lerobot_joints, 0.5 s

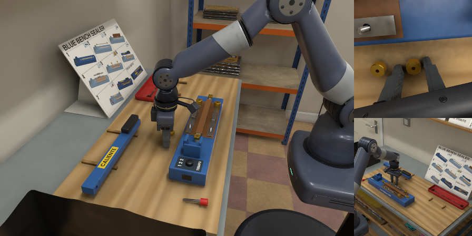R joints -12 47 73 0 60 1, 570 113 891, 0 0 -100, -21 98 0, 34. Torso joints 488. Base. Camera 381 759 1408, 20 -82 -54, -97 -25 2
{"j1.pos": -12.5, "j2.pos": 47.4, "j3.pos": 73.1, "j4.pos": -0.2, "j5.pos": 59.7, "j6.pos": 0.5, "grip.pos": 31, "t1.pos": 488.1, "forward.pos": 0.0, "left.pos": 0.0, "turn_left.pos": 0.0}

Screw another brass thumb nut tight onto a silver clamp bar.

{"j1.pos": -12.3, "j2.pos": 47.4, "j3.pos": 73.1, "j4.pos": 0.3, "j5.pos": 59.7, "j6.pos": 0.1, "grip.pos": 11, "t1.pos": 488.1, "forward.pos": 0.0, "left.pos": 0.1, "turn_left.pos": 0.0}
